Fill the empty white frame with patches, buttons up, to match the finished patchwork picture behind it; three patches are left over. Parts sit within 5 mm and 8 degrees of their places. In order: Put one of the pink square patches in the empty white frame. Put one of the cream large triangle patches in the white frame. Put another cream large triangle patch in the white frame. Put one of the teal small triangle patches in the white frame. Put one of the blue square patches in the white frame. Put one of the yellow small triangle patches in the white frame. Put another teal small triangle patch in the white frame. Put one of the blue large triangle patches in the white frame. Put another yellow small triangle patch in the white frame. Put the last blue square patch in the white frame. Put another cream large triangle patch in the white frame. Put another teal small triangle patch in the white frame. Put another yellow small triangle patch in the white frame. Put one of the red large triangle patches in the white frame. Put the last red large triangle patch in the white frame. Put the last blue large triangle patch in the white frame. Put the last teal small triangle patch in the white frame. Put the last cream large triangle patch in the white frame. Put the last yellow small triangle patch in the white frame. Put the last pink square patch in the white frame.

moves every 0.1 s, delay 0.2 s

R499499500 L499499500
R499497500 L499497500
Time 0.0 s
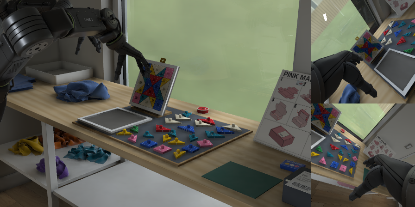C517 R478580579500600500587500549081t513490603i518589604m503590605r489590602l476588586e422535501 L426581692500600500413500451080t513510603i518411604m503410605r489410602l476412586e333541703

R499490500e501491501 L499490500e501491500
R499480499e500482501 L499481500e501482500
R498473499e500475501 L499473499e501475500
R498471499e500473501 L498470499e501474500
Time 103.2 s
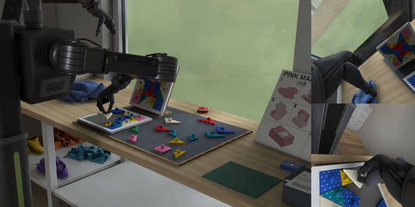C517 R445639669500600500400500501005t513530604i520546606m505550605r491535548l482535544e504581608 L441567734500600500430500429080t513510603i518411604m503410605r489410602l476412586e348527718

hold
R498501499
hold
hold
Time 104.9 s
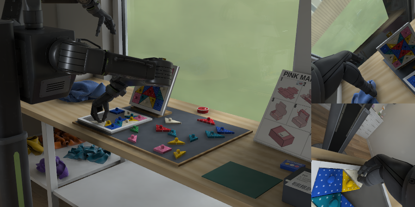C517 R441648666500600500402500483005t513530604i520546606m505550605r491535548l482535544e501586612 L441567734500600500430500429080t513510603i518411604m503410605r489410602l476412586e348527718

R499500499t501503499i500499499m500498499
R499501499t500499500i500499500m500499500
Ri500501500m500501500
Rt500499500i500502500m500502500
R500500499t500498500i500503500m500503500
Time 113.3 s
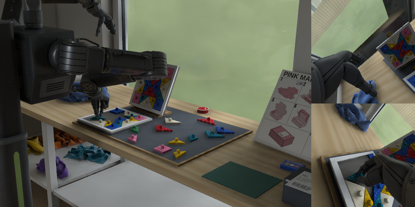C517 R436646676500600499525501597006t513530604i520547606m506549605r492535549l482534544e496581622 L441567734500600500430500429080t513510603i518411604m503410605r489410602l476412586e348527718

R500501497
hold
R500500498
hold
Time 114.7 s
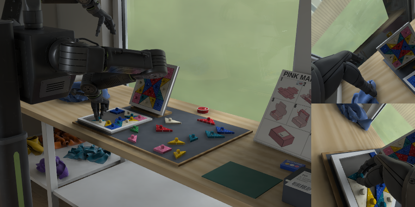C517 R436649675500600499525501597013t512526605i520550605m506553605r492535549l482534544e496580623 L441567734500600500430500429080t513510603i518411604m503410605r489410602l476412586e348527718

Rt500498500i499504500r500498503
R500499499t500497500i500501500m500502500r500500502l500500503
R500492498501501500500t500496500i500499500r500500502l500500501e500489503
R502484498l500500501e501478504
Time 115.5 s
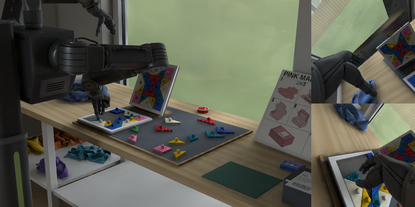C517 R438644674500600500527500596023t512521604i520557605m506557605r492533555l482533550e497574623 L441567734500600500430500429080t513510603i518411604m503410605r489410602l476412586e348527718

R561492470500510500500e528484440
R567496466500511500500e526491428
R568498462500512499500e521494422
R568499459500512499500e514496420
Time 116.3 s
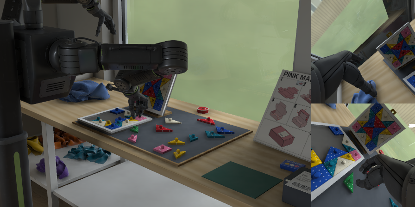C517 R481639652500600500549500587023t512521604i520557605m506557605r492534555l483532550e511566579 L441567734500600500430500429080t513510603i518411604m503410605r489410602l476412586e348527718

R560504448500513499500
R557506446500512499500
R548507451499510499500
R538507460499508499500
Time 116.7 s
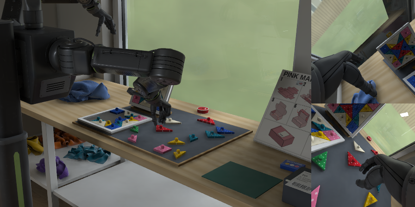C517 R503640635500600500562500578023t512521604i520557605m506557605r492534555l483532550e506567551 L441567734500600500430500429080t513510603i518411604m503410605r489410602l476412586e348527718

R525506472499506499500
R515504483500504499500
R507502491
R502501496500501500500
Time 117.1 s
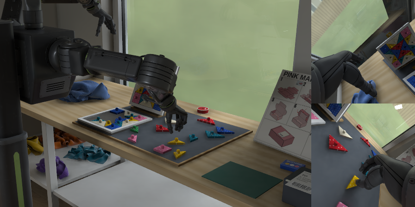C517 R517643622500600500569500572023t512521604i520557605m506557605r492534555l483532550e499569536 L441567734500600500430500429080t513510603i518411604m503410605r489410602l476412586e348527718

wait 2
R499499500
R499500500
R498505500
R497511500500501500500
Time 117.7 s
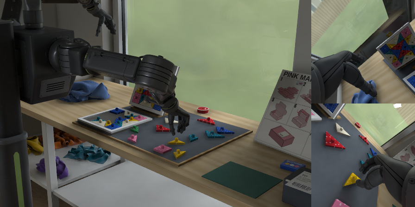C517 R518643620500600500570500571023t512521604i520557605m506557605r492534555l483532550e497569534 L441567734500600500430500429080t513510603i518411604m503410605r489410602l476412586e348527718

R498514500
R498515500t500503500i500498500m500498500
R499511500t500505500i500495500m500495500
R499508500t500505500
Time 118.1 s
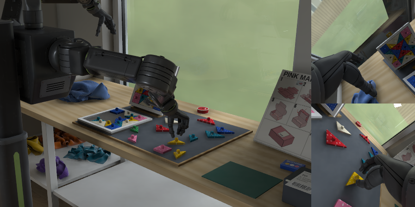C517 R518647620500600500571500570023t512521604i520557605m506557605r492534555l483532550e498569536 L441567734500600500430500429080t513510603i518411604m503410605r489410602l476412586e348527718

Rt500505500i500495500m500495500
Rt500504500i500495500m500495500
Rt500504500i500495500m500495500
Rt500505500i500495500m500495500
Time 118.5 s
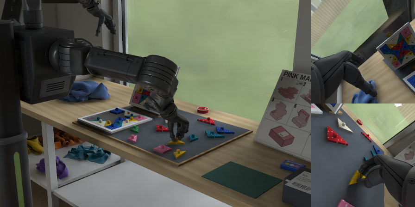C517 R517650620500600500571500570013t512527604i520552605m506552605r492534555l483532550e499570537 L441567734500600500430500429080t513510603i518411604m503410605r489410602l476412586e348527718

Rt500501500i500497500m499499500
Rt501506498i499498499m499497498r500500499l500500499
Rt501509496i499497498m499496497r500500497l500500498
Rt501509497m500496498
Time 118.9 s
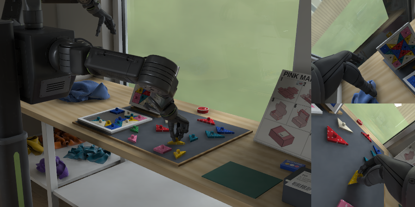C517 R518650620500600500571500570007t512528605i521548606m506549606r492534555l483532550e499570537 L441567734500600500430500429080t513510603i518411604m503410605r489410602l476412586e348527718

Rt501509498i499495499m500495499l501500498
Ri499494499r500500498l501500498
R498499500t500508498r500500498
Rm500496498r500500498l500500498
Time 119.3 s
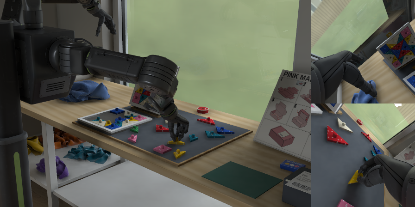C517 R518650620500600500571500570006t513530604i520548605m505548605r492534553l483532548e499570537 L441567734500600500430500429080t513510603i518411604m503410605r489410602l476412586e348527718

hold
Rr500501498l500500498
hold
hold
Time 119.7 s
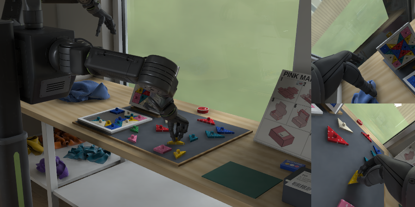C517 R517650620500600500571500570006t512529605i520547606m505548606r492534551l483533546e499570537 L441567734500600500430500429080t513510603i518411604m503410605r489410602l476412586e348527718

R499488500
R498477502500499500500r499501499l500501500
R492471509500494500500
R484474518500488500500
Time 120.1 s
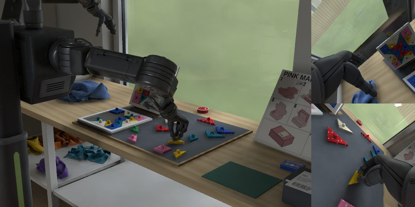C517 R517648620500600500571500570006t512529605i520547606m505548606r492535549l483533545e499570537 L441567734500600500430500429080t513510603i518411604m503410605r489410602l476412586e348527718

R475481532500481500500
R467489544500474500500
R459495554500468500500l500501499
R455498559500465500500
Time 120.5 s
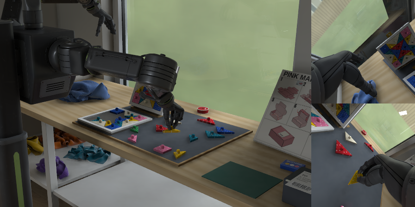C517 R511640628500600500559500581006t512529605i520547606m505548606r491535549l482533545e500568537 L441567733500600500430500429080t513510603i518411604m503410605r489410602l476412586e348527718

R452499561501463500500e524493564
R452499562501463501500e520491570
R452499562501463501500e513487577
R451499562501463500500e507485581
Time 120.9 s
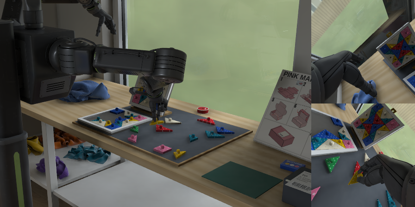C517 R496639649501600499520501598006t512529605i520547606m505548606r491535548l482534544e508567556 L441567734500600500430500429080t513510603i518411604m503410605r489410602l476412586e348527718

R452499562501462500500e498480587
R452500561501462500500
R453499562501463500500
R454499561501464500500
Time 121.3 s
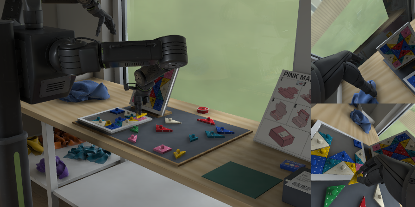C517 R479640671500600499474501596006t512529605i520547606m505548606r491535548l482534544e511562584 L441567734500600500430500429080t513510603i518411604m503410605r489410602l476412586e348527718

R459501553501469501500
R466503541501475501500
R477504527502483501500
R486504516502489501500
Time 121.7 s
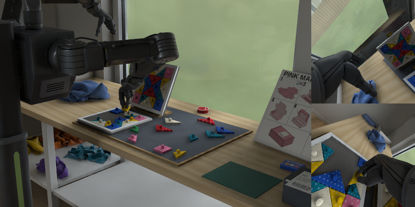C517 R463640691501600499437501577006t512529605i520547606m505548606r491535548l482534544e505563610 L441567734500600500430500429080t513510603i518411604m503410605r489410602l476412586e348527718

R493503508
hold
hold
hold
